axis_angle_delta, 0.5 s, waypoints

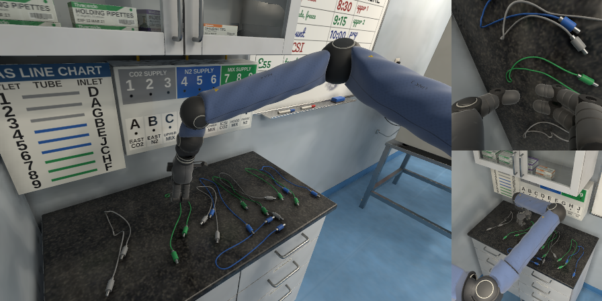R 938 -204 96, 34 -6 -94, -76 57 -31, 24, tips 0 -23 159, 15 24 160, -15 22 160. Base. Camera 412 258 644, 50 -73 -47, -80 -59 7

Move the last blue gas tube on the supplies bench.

position: -14.4 5.7 1.3; rotation: 0.04 0.61 0.79 19.6; gripper: 1.6; thumb: 0.0 0.2 -0.1; index: 0.0 -0.5 0.0; middle: 0.0 -0.5 0.0
base: 0.0 0.0 0.0
